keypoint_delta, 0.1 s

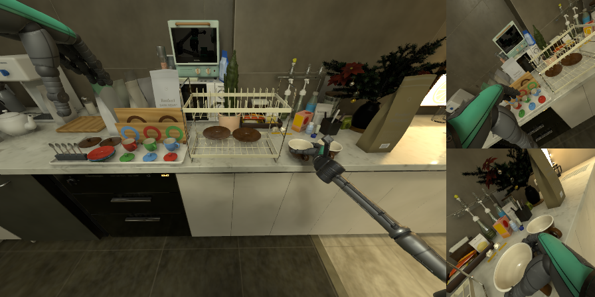R 368 400 561, -37 36 85, 92 0 40, 92, tips 13 -11 123, 21 97 126, 3 94 126, -12 92 121, -28 93 107. L -250 75 282, 0 99 17, 0 17 -99, 96, tips 15 12 123, 21 -106 124, 4 -106 125, -13 -107 122, -28 -104 102. Base. Head 0 30. Camera 473, 0 58 81, 100 0 0

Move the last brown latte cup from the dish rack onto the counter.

R497515513514501507487501494t502535503i500471500m500485499r500500500l501500500 L500500499499500501499500501 B500500500 E500500
